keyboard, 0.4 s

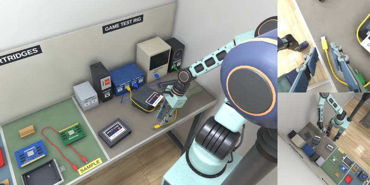R 141 889 650, -31 94 -14, -38 1 93, 34. Base. Camera 965, 2 73 68, 100 -3 0

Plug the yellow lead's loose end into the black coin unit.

> f3
